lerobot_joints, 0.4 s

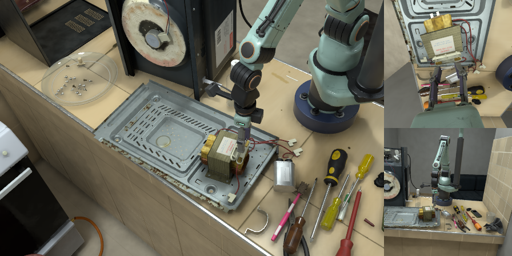R joints -38 23 -7 126 -3 31 61, 255 166 126, 0 0 -100, -45 -89 0, 31. Camera 364 733 873, 1 -64 -77, -99 9 -8
{"j1.pos": -38.2, "j2.pos": 23.2, "j3.pos": -6.5, "j4.pos": 126.4, "j5.pos": -3.0, "j6.pos": 30.6, "j7.pos": 60.7, "grip.pos": 34}

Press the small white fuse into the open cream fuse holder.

{"j1.pos": -38.1, "j2.pos": 23.9, "j3.pos": -6.4, "j4.pos": 126.6, "j5.pos": -3.0, "j6.pos": 29.7, "j7.pos": 61.8, "grip.pos": 24}
